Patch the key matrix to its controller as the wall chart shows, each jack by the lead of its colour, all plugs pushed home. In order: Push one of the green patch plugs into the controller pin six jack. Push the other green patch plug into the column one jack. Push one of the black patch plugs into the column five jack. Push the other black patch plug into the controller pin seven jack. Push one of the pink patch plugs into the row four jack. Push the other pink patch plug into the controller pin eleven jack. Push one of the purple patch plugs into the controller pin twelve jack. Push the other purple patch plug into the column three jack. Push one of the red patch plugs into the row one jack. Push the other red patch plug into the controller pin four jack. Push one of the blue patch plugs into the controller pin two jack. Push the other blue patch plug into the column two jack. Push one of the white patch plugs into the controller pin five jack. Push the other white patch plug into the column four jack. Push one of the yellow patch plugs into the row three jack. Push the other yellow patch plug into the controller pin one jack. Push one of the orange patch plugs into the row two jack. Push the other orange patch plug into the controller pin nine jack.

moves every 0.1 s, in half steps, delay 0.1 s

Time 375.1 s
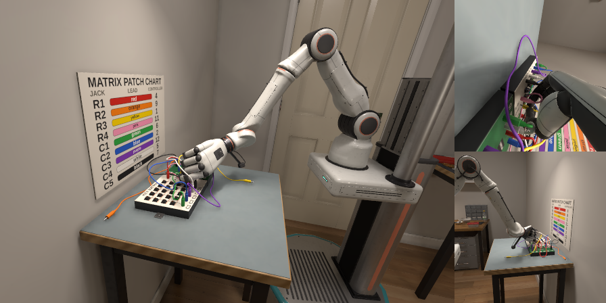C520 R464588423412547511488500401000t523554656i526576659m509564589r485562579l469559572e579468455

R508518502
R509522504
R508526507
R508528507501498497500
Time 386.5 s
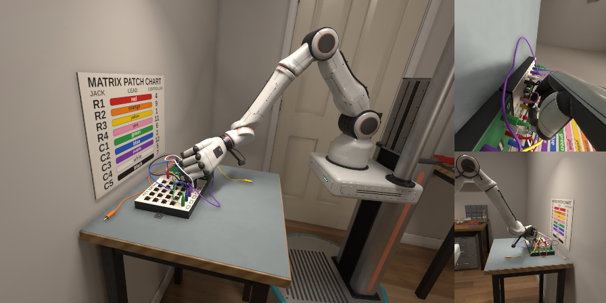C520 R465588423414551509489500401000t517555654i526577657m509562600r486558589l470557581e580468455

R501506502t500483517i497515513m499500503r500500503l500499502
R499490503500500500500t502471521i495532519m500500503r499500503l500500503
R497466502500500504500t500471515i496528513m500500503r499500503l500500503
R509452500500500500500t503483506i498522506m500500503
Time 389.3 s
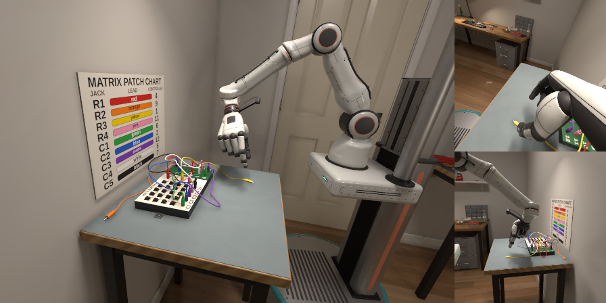C520 R528581444542590488477498403046t522519676i522613678m509561606r485558593l469556585e585464470

R515576510501500486500
R509554504500500496500
R505532502500500500500
R501512502
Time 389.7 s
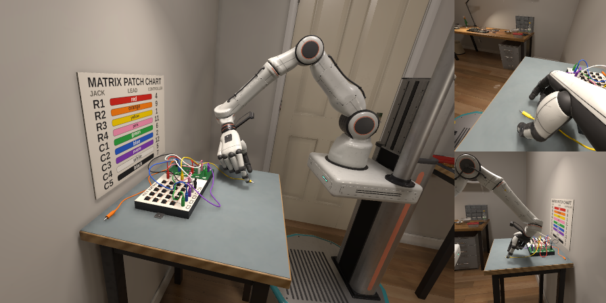C520 R531594445549586488477500403046t522519676i522613678m509561606r485558593l469556585e577472472

R500502500
hold
hold
R502504503500504500500t500501500i500498497
R504510503500506500500t500505494i500493487
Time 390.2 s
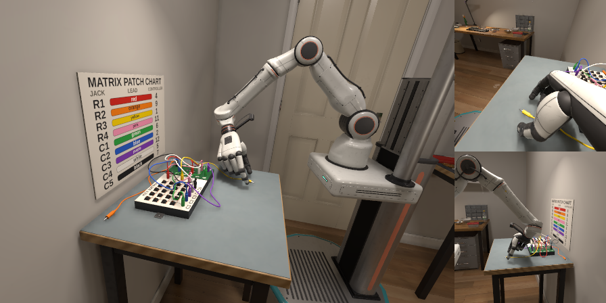C520 R530595445549587488476500403046t522519676i522612677m509561606r485558593l469556585e577472472

R505514504500510500500t501510485i502489479
R505516504500512500500t501508483i502490484
R505518504501512502500t500502492i502490492
R505518504501510502500t501504492i501490499
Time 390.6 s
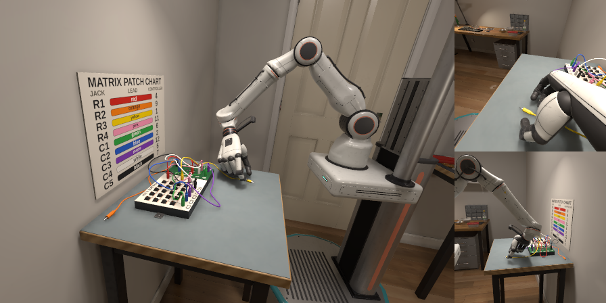C520 R531598446548586485469500405029t523530661i524599657m509561606r485558593l469556585e577472474

R504516503500506500500t501510495i501489500
R501516502500504500500t501511495i500495500
R503514501t501508498i500496499
R503510501
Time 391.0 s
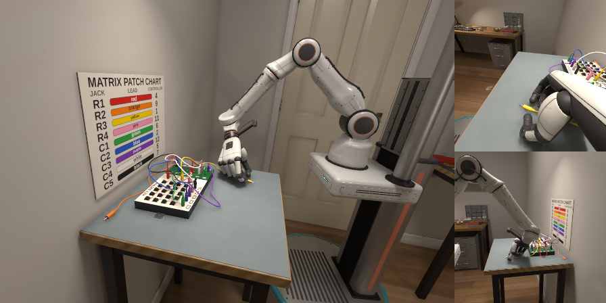C520 R531603446547586482465500406013t524540655i525589657m509561606r485558593l469556585e576473475

Ri500498500
Rt500501500
Rt500502500
Rt500504500
Rt500506498i501493497m500501498r500500498l501500498
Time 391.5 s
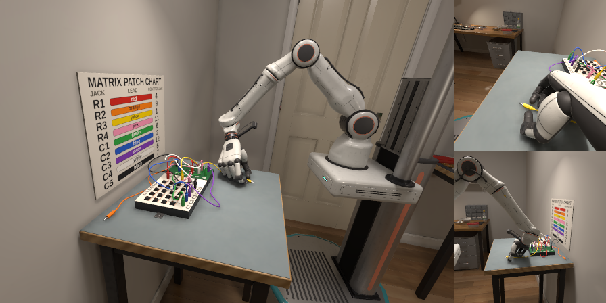C520 R531603446547587483465500406010t524543654i525587657m509561605r485558593l469556585e575474475

Rt501513495i502486494m500500495r500500496l501500496
Rt502520491i504479489r500500496
Rt503520491i504481490m500500495r500500496l501501496
Rt502518492i503483491m500500495r500501496l501501496
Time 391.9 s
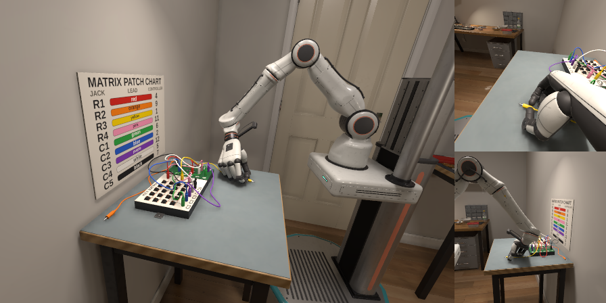C520 R531603446547586483465500406000t525552652i527578653m509561600r486557589l470556580e575474475

Rt502519492i504482491r500501496
Rt502519490i504481489m500500496r500501496l500501497
Rt502521490i503479488m500500496r500501496l500501497
Rt503521489m500500496r500501496l500501497
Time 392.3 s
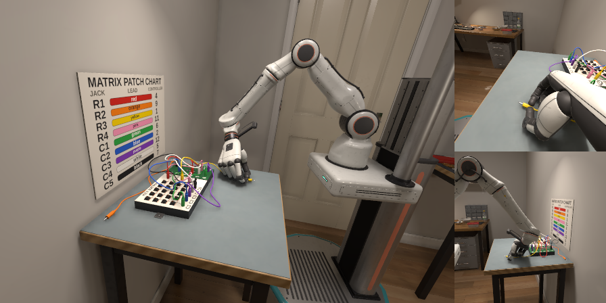C520 R531603446547587483465500406000t525553653i526578655m509562594r486558584l469558576e575474475

R502496499m500501496r500501496l500501497
R502490499i504479486r500501497
R503478501
R501468502m500502498r499502499l500501499
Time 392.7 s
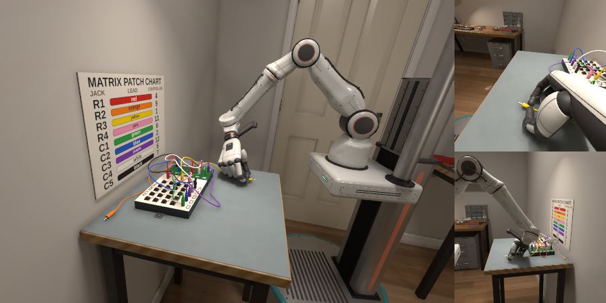C520 R531601446547587483465500406000t524554653i526577656m509563590r486559580l469559573e577472475

R501468502
R502474499
R502486499
hold
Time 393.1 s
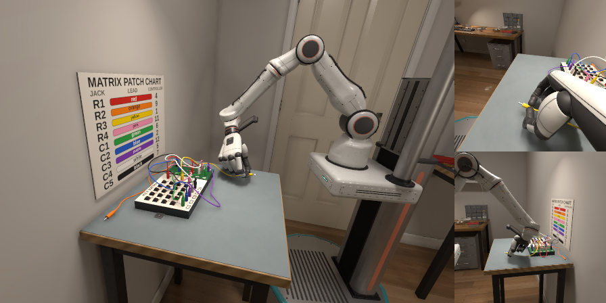C520 R531596446547587483465500406000t524554653i526577656m509564589r485561579l468560572e579470474

R501498502
hold
hold
R495490498500498504500
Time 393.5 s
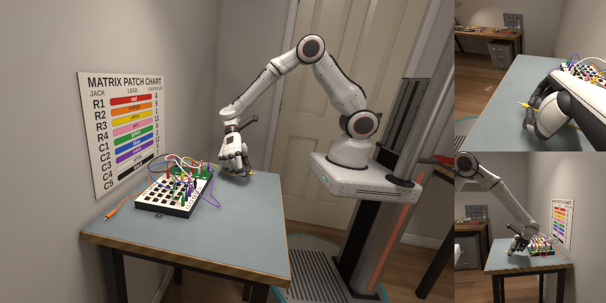C520 R531596446547587483465500406000t524554653i526577656m509564589r485561579l468560572e579470474

R486478499503494510500
R471458498505490518500
R459444496507486526500
R444432494508482535500
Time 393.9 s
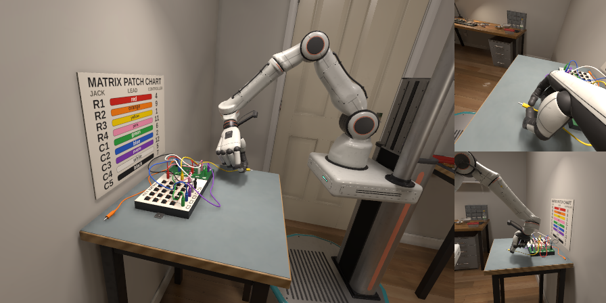C520 R524588446536592489472500404000t524554653i526577656m509564589r485561579l468560572e583465471

R437426494508478539500
R434426496507478542500
R429428496506478543500
R427434497502476545500
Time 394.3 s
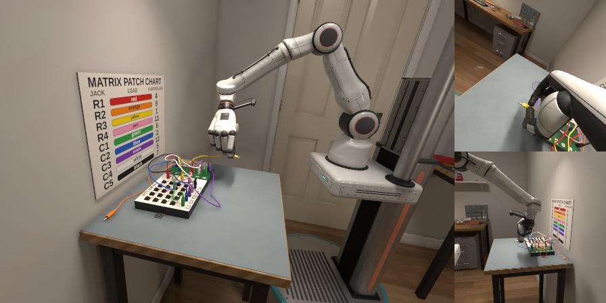C520 R505571445503600499491499400000t524554653i526577656m509564589r485561579l468560572e591459467

R427442497500476546500
R430450498499476547500
R427454497497476548500
R429462501496478546500
